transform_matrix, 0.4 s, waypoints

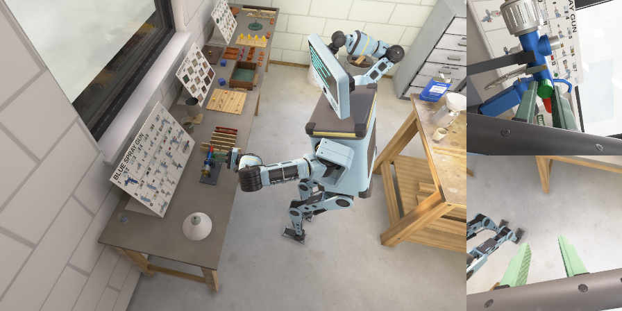R 269 -416 1162, 26 21 -94, 65 -76 1, 40. L 589 298 957, 96 27 0, 12 -44 89, 21. Base. Camera 120 1017 2079, 27 -54 -79, -89 -45 1
right matrix: 0.717 0.646 0.261 0.269 0.612 -0.763 0.207 -0.416 0.332 0.011 -0.943 1.162; gripper: 0.040
left matrix: -0.242 0.120 0.963 0.589 0.858 -0.437 0.270 0.298 0.453 0.891 0.003 0.957; gripper: 0.021
base: 0.000 0.000 0.000

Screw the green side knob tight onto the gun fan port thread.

right matrix: 0.719 0.642 0.268 0.268 0.606 -0.767 0.211 -0.415 0.341 0.010 -0.940 1.163
left matrix: -0.246 0.110 0.963 0.589 0.857 -0.441 0.269 0.297 0.454 0.891 0.014 0.959; gripper: 0.031
